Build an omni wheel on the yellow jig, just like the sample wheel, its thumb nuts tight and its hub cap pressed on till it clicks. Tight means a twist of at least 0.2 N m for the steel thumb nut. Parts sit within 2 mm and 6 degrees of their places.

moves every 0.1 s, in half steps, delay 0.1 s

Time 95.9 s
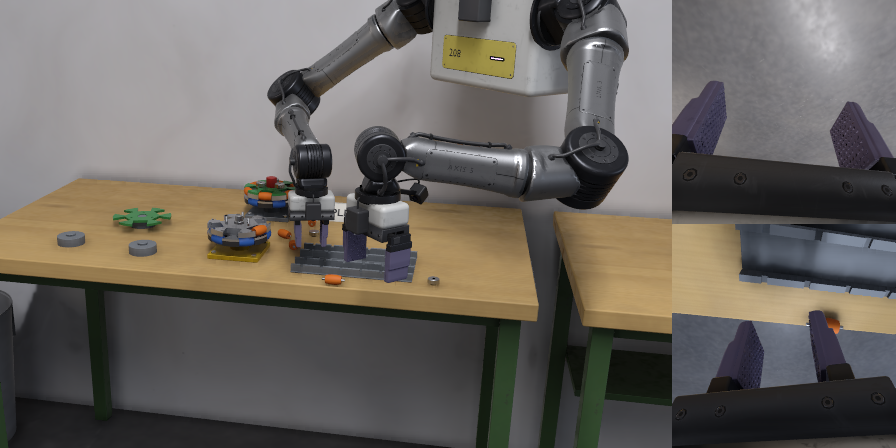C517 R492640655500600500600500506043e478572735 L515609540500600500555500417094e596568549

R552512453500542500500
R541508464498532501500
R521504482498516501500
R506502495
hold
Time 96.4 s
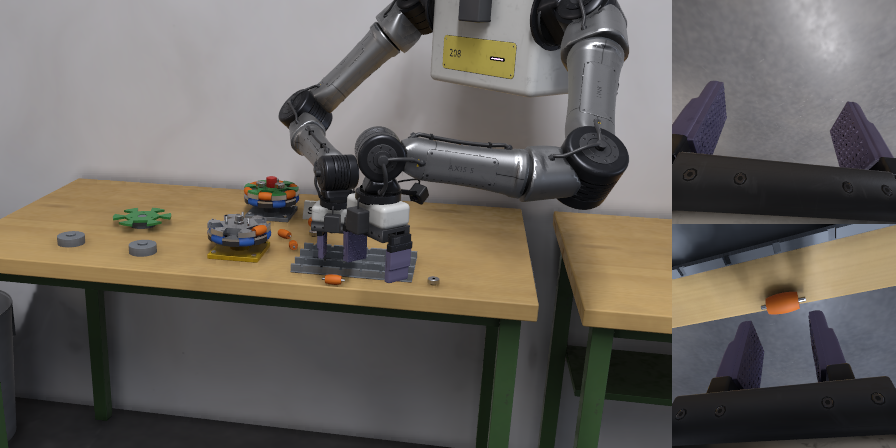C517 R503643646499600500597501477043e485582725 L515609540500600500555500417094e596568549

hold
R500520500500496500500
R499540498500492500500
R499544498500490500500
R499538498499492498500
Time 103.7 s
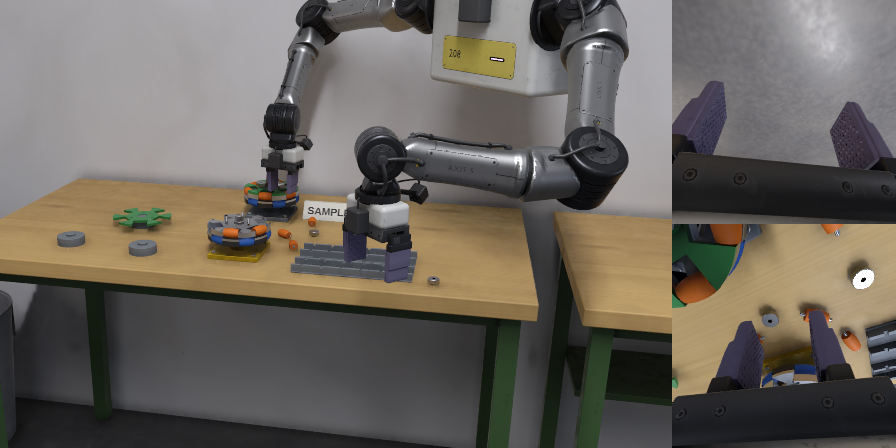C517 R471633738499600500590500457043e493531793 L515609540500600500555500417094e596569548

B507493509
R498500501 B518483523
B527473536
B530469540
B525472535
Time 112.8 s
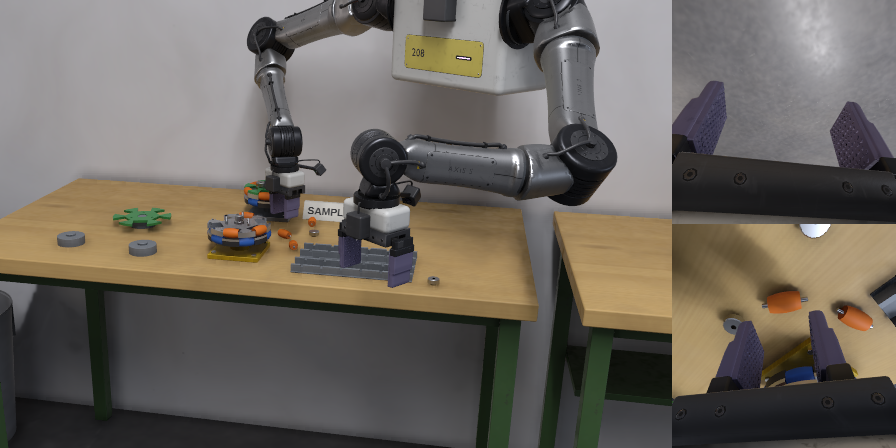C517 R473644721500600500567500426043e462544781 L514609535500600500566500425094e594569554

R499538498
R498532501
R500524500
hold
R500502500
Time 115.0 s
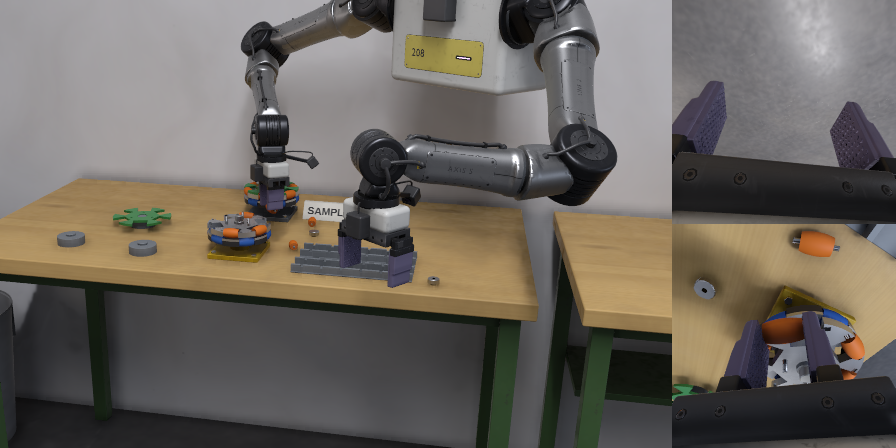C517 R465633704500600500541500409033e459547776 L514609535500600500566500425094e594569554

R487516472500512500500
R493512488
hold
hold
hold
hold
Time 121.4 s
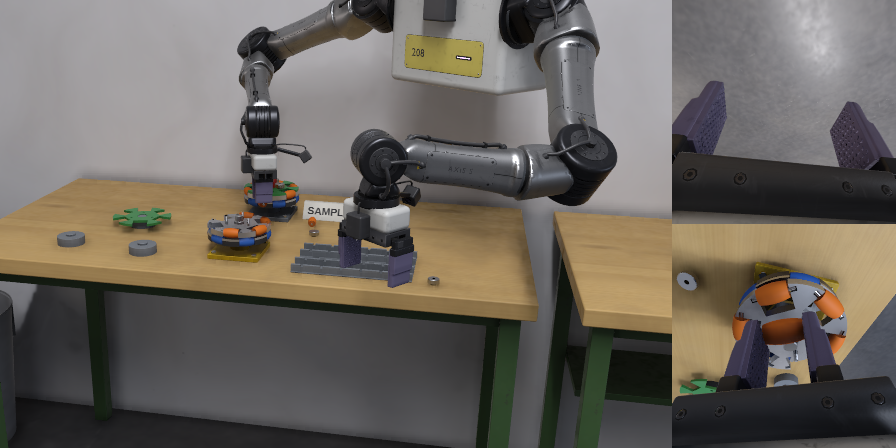C517 R458625695500600499524499403033e457550772 L514609535500600500566500425094e594569554

R390516470500488500500
R412536476501490502500
R441546484501494502500
R466546491500496503500
R478534494498496501500
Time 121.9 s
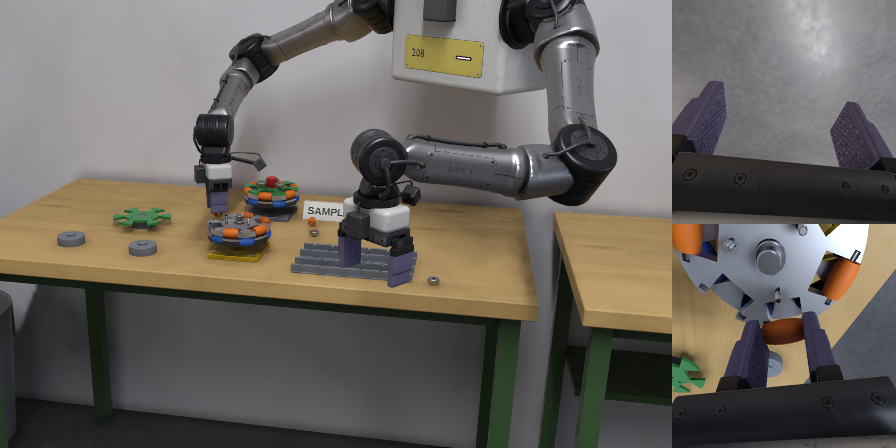C517 R435632689500600500532500405033e452553763 L514609535500600500566500425094e594569554

R489518498
R497506500
hold
hold
R502508499
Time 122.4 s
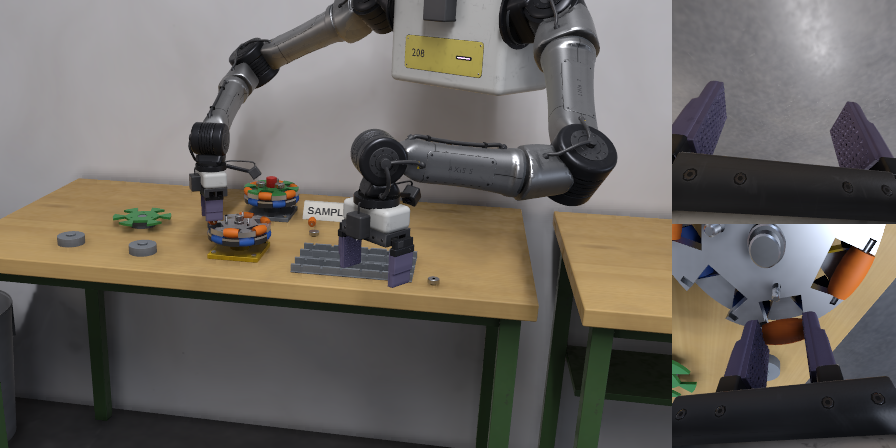C517 R433636689500600499533499406033e452556761 L514609535500600500566500425094e594569554

R502516499
R502516499
R500512500
R498508501
R498504501500500500510
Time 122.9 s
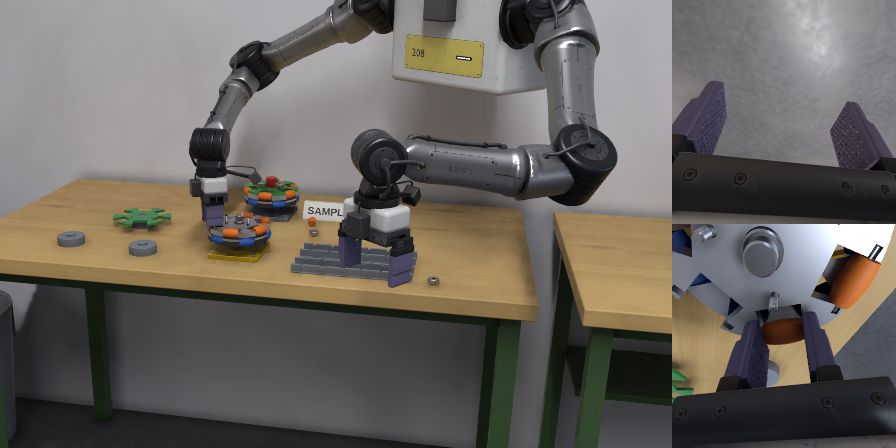C517 R433639688500600500533500406033e453557760 L514609535500600500566500425094e594569554

R500502500500500500507
hold
hold
hold
hold
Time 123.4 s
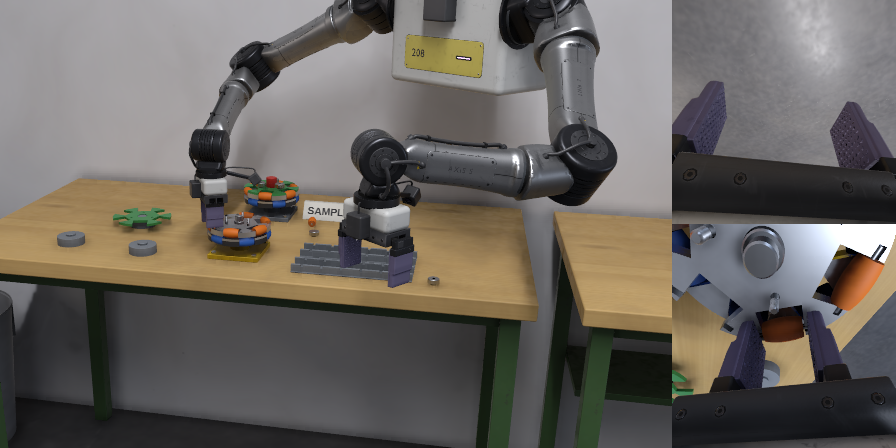C517 R433639688500600500533500406040e453558760 L514609535500600500566500425094e594569554

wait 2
R504480505
R511462512500500500503
R530456533500506500500
R554464555500510500500
R571480574500512500500
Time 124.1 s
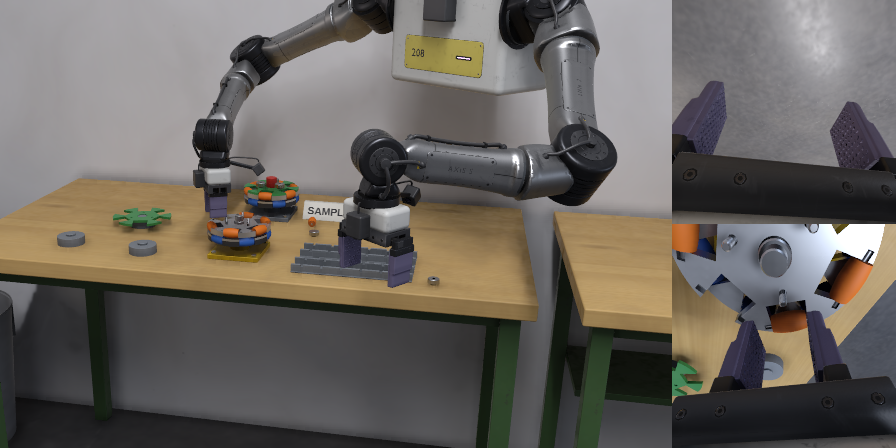C517 R436633692500600499532499405040e453553765 L514608535500600500566500425094e594569554

R581496584500514500500
R586510588502516499500
R586518588502516499500
R585522586500516500500
R585526586499516498500
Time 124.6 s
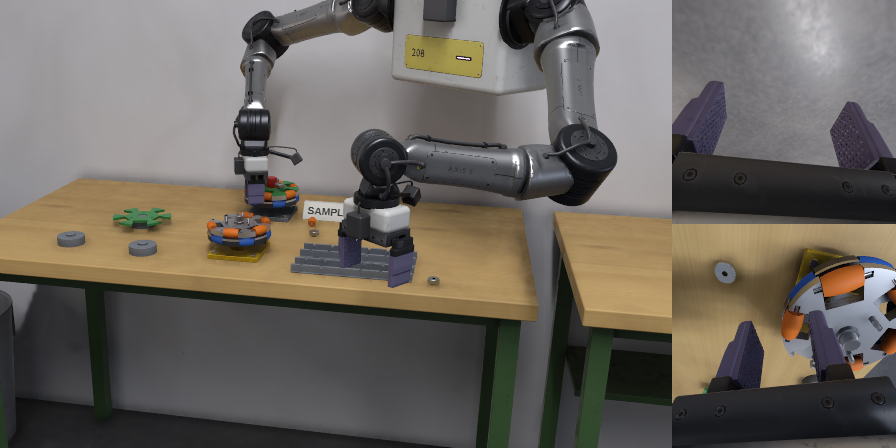C517 R458632714499600500519500402043e460539781 L514609535500600500566500425094e594569554

R585528586499516498500
R582528586500516500500
R577528579500514500500
R571526571502512499500
R556518558502510499500
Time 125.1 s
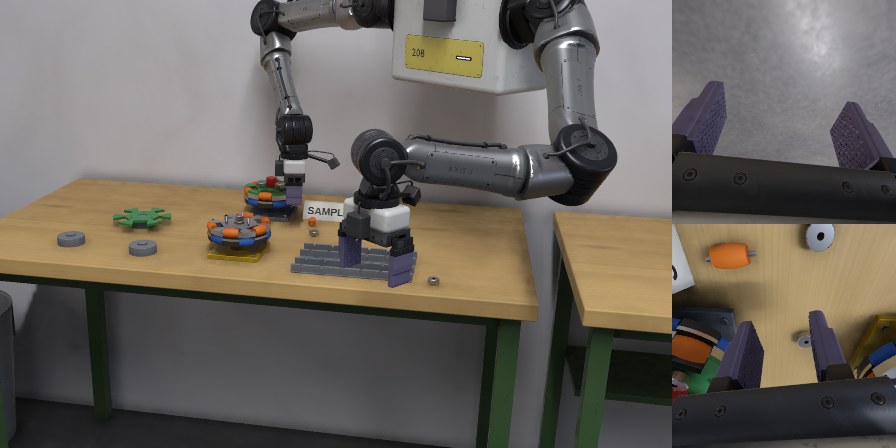C517 R481640737499600499504499400043e464531788 L514609535500600500566500425094e594569554

R540512543500508500500
R521508522
R508504507500502500500
hold
hold
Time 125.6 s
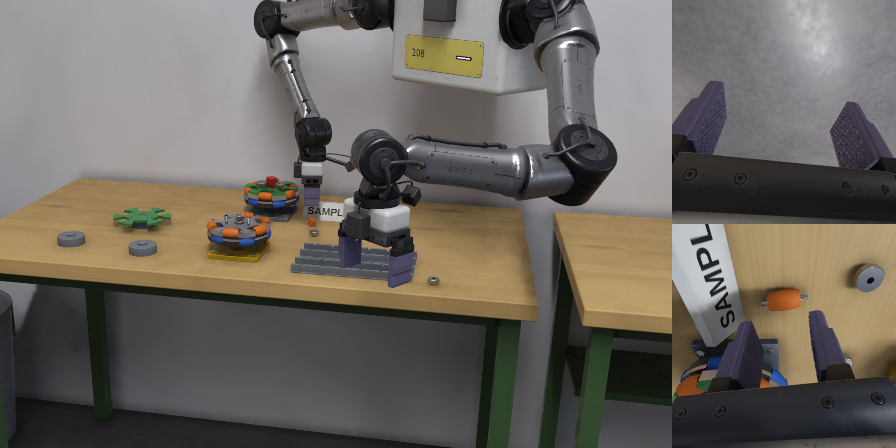C517 R490643747500600500498499400043e466531789 L514609535500600500566500425094e594569554

R500520500
R502540499500498500500
R503544498
R502538499502498499500
R500532500
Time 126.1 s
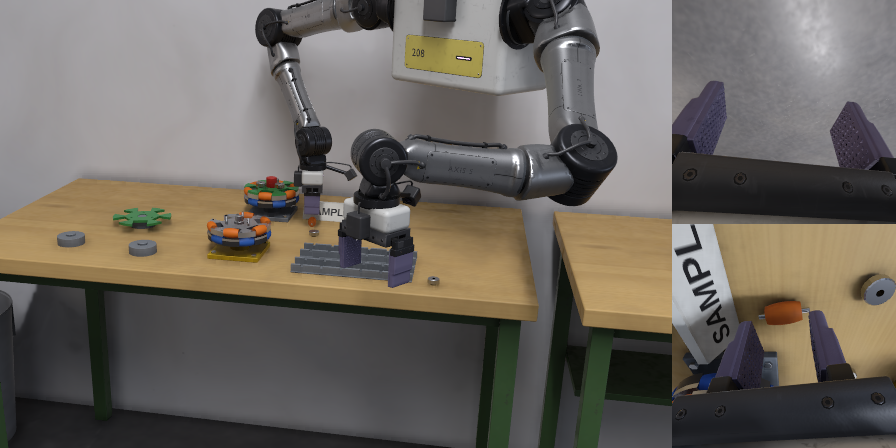C517 R490649747500600499498499400043e467537789 L515609535500600500566500425094e594569554

R500524500e498520491
R500512500
hold
hold
R500500500500500500479
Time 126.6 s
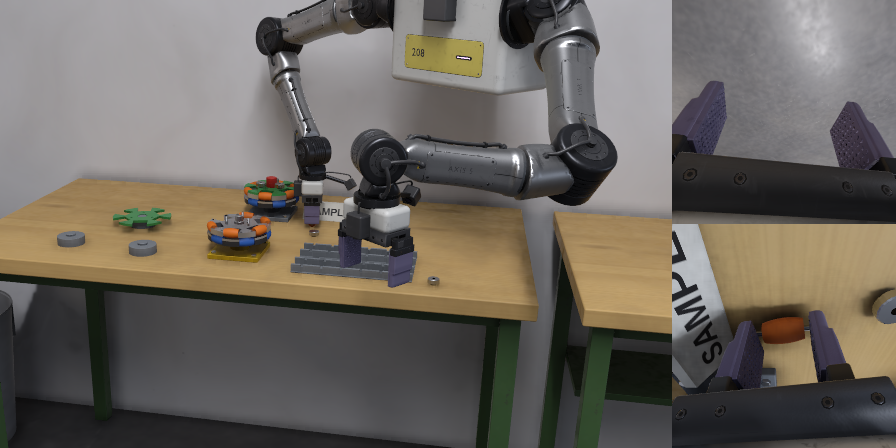C517 R490655747500600500499500400043e467541787 L514609535500600500566500425094e594568554

hold
hold
hold
hold
hold
hold
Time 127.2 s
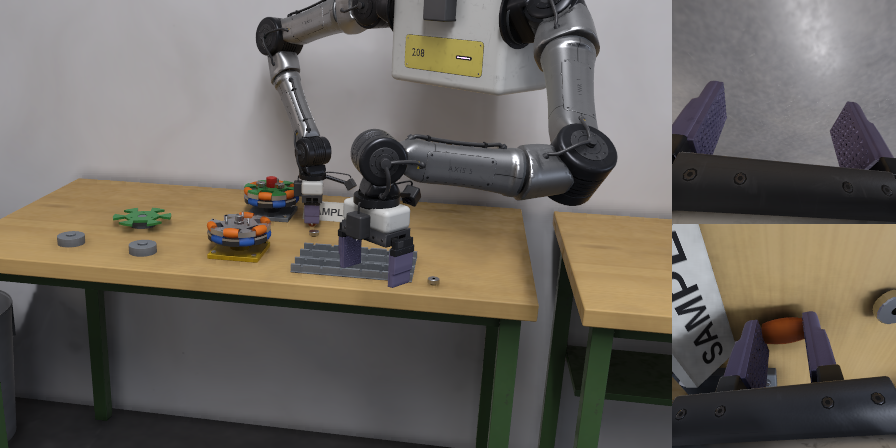C517 R490655747500600500499500400033e467541787 L514609535500600500566500425094e594569554

hold
R495482496
R487464490500504500500
R466450475500512500500
R447444460500522500500
R430440447500528500500
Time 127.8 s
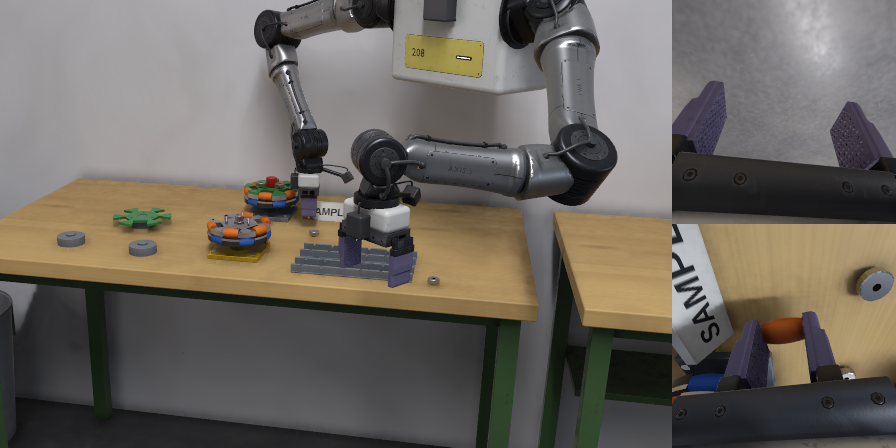C517 R487648744500600500495500400033e466536788 L515609535500600500566500425094e594569554

R422442439500530500500
R415450434500532500500
R410456430500532500500
R409466429498532501500
R409476429498532501500
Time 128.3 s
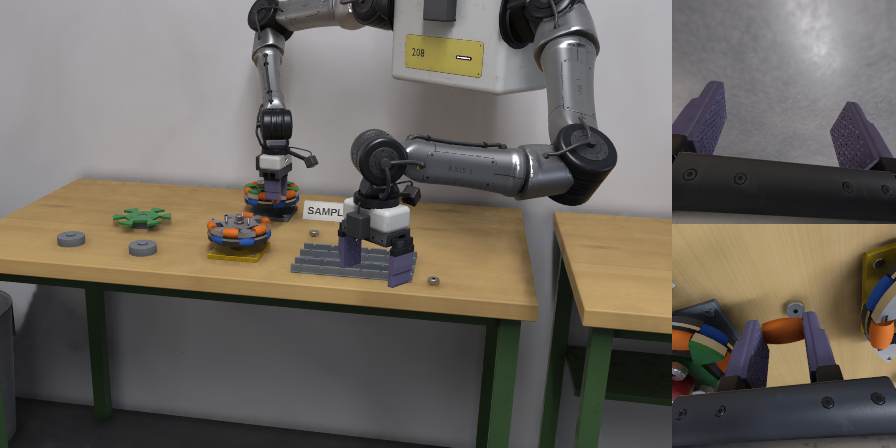C517 R465633727500600501466501406033e462530786 L514609535500600500566500425094e594569554

R409490429500532500500
R411502432500530500500
R428514444498524501500
R448522457500518503500
R464524472501514502500
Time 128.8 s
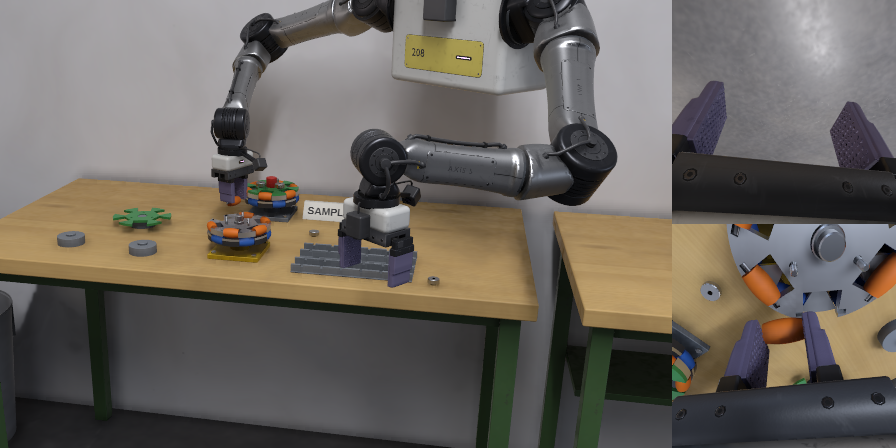C517 R441631709501600500442500419033e458543777 L514608535500600500566500425094e594569554

R476520481500510500500
R486510491
hold
hold
hold
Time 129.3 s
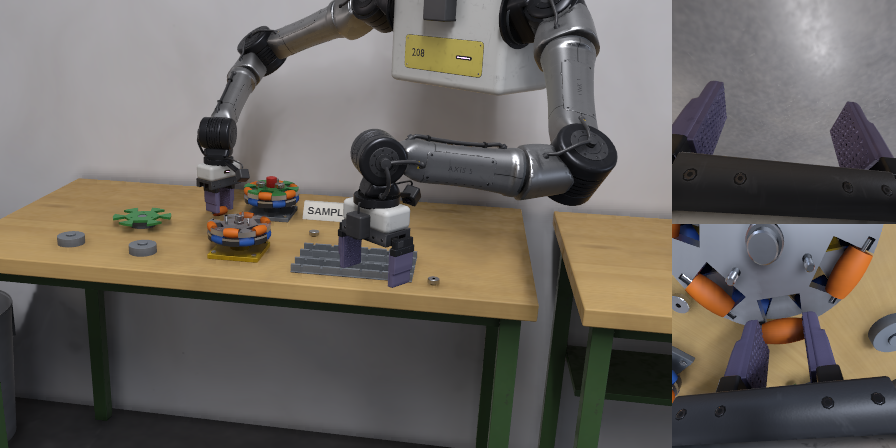C517 R435635704500600500436500424033e457549772 L514609535500600500566500425094e594568554

R503510500
R503518500
R502518499
R500512500e495502494
R498506501
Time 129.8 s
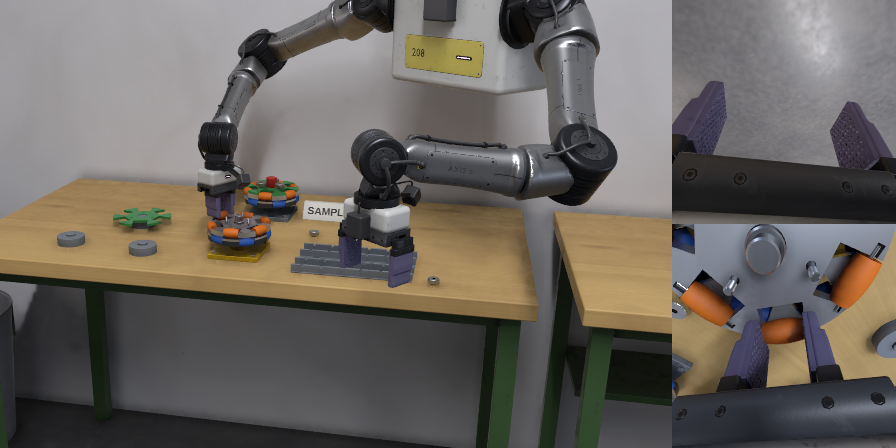C517 R436639704500600500436500423033e457551772 L515609535500600500566500425094e594569554

R500502500500500500510
R500502500500500500507
hold
R500500500
hold
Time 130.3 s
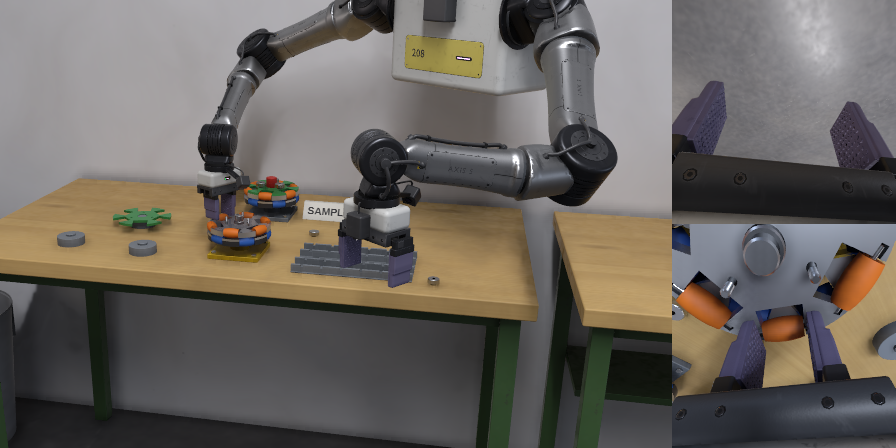C517 R436639704500600500436500423043e456551771 L514609535500600500566500425094e594569554

hold
hold
hold
R495484504500498500540
R489470508500494500540
R481472512498480497540
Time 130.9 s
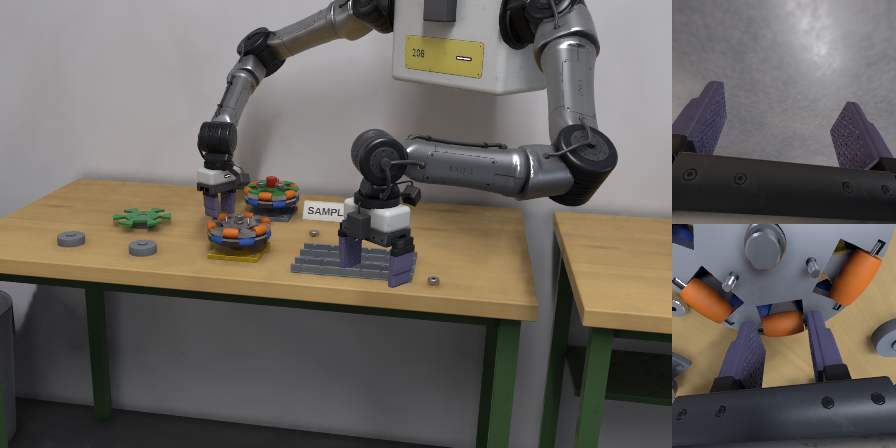C517 R435637705500600500437500423040e456550772 L515609535500600500566500425094e594569554

R479484516496466495540
R473490520497454492540
R466490525496444491533
R462492526497440490500
R462494529499438488500
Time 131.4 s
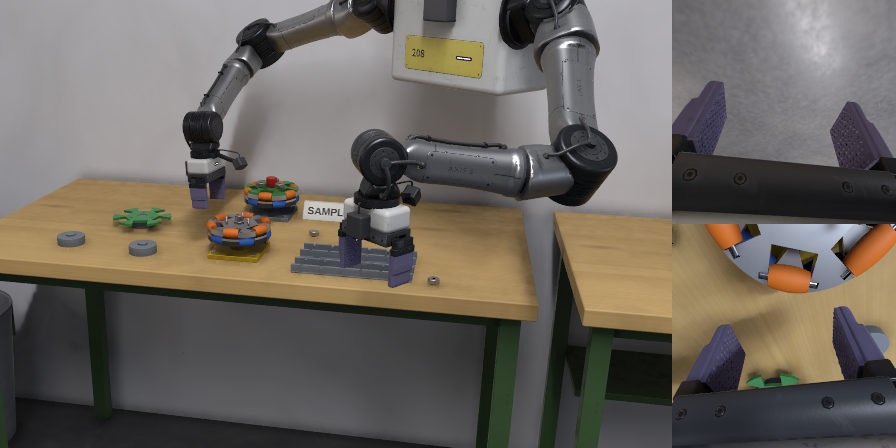C517 R428633710507600498472500404084e456544774 L514609535500600500566500425094e594569554

R463498528499438488500
R463498530500438490500
R461498532502438489500
R460498530504438489500
R460500530506436491500
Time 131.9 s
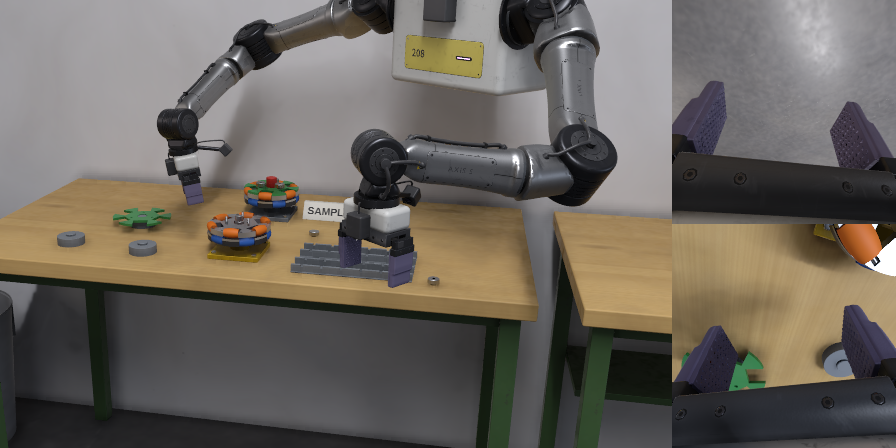C517 R417632718517598505530500405094e454545771 L514609535500600500566500425094e594569554

R461500532506436491500
R460500533506438491500
R460502533508438491500
R457502532510438493500
R457500532509438496500
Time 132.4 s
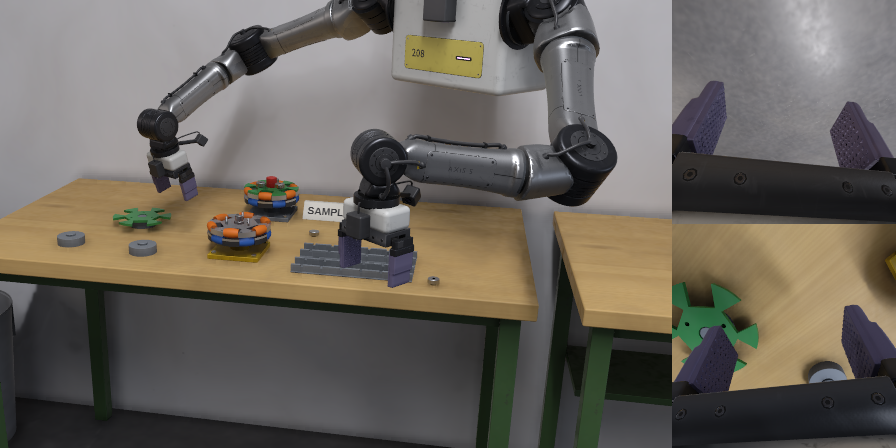C517 R406632727518596522579499438094e451548765 L514609535500600500566500425094e594569554

R457500532510438497500e490496483
R457500532512436496500
R454500529512436499500
R456500531512438499500
R457500532513438500500
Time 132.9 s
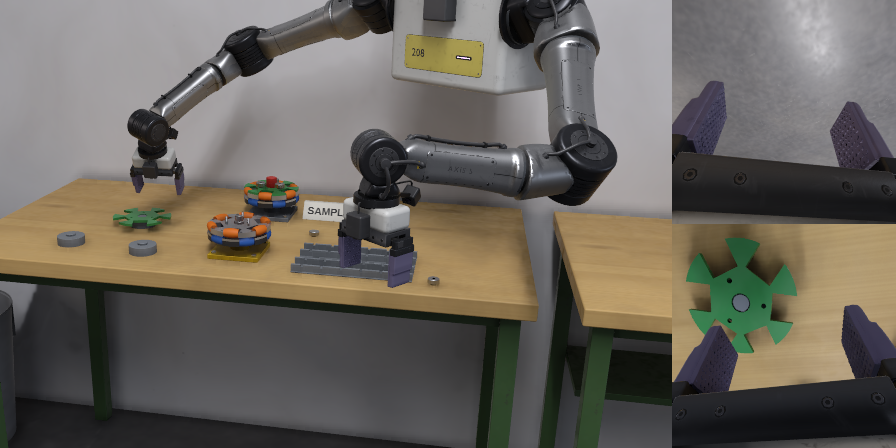C517 R394632736503592538600500493094e449548761 L514609535500600500566500425094e594569554

R454498529511438502500
R453498528510442503500
R458498527509444506500
R466498521508452504500
R472498516505462504500
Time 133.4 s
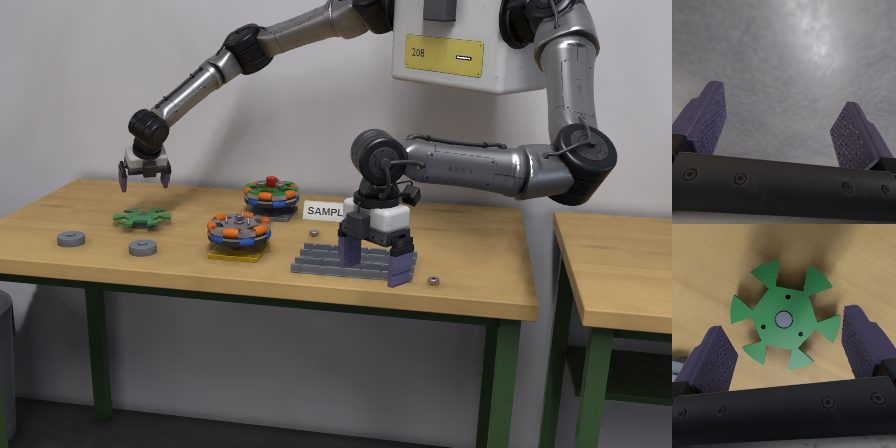C517 R382632744478588542588500547094e449547762 L514609535500600500566500425094e594569554

R483498508502478503500
hold
R500500500
hold
R500504500
R500522500
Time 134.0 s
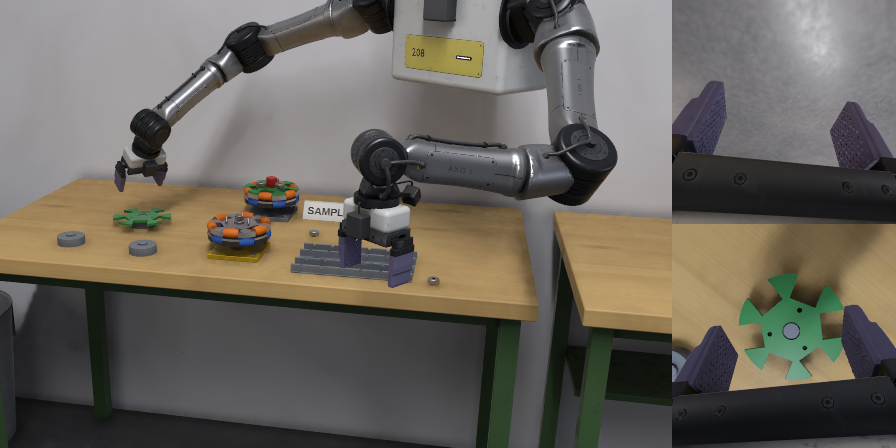C517 R379632745471587540581500559094e449546763 L514609535500600500566500425094e594569554

R502542499
R502556499
R502560499
R500552500
R501540502
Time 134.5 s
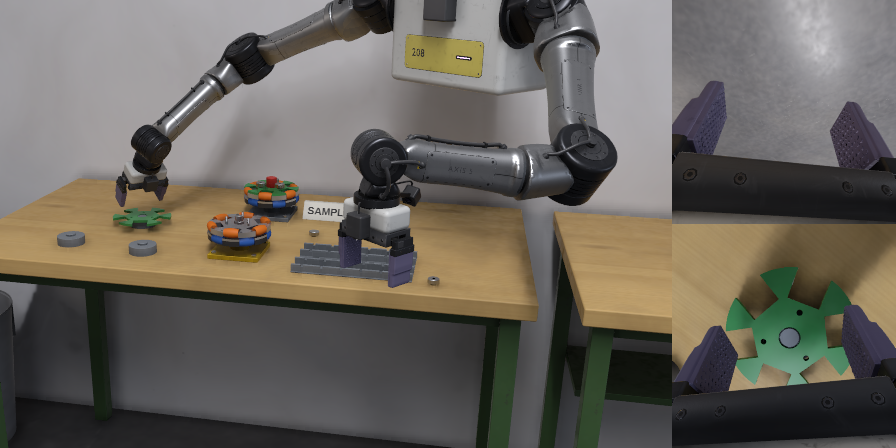C517 R379643745471587540581500559094e449553757 L514609535500600500566500425094e594569554

R501530502
R500522500
R499512498
R500504500
R500500500
